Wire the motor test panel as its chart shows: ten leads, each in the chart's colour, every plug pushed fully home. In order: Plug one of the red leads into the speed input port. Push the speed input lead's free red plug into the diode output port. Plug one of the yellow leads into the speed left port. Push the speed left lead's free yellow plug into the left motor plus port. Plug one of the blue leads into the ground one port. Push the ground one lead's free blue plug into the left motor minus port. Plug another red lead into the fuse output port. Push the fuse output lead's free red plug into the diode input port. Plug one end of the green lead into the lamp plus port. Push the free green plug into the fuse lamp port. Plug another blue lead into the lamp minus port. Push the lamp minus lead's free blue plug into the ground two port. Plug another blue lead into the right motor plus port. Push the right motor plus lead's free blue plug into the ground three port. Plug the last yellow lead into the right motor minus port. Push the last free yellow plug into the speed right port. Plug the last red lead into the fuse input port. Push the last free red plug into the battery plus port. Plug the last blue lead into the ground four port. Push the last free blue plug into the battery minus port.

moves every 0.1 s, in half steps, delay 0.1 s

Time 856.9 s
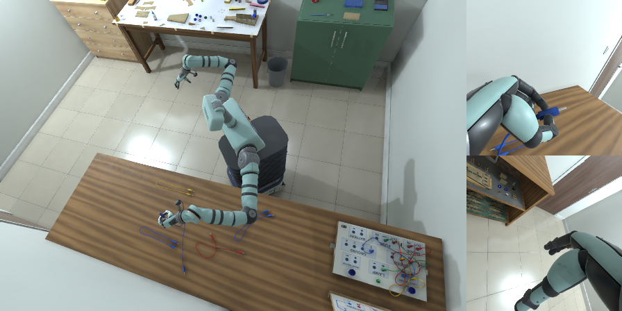C562 R371815559495599514410501456081t513490603i518589604m503590605e460799581 L378792318426546549556500583002t514474591i516456593m505462552e483811322

L502498500 B479506566
B477506571
B476505573
B477505572
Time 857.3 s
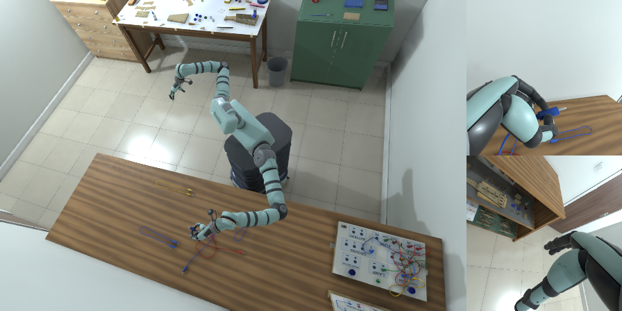C562 R363815535492599512422501438081t513490603i518589604m503590605e446799576 L421793300418546533537500593002t514474591i516456593m505462552e521811327

B478506570
B480505564
B482504557
B485504547
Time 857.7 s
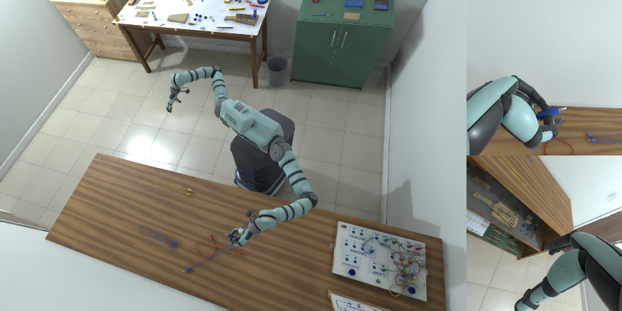C562 R361815511489599510436501423081t513490603i518589604m503590605e433799567 L466793292412546515517500599002t514474591i516456593m505462552e560811340

B489503536
B493502524
B496501511
hold
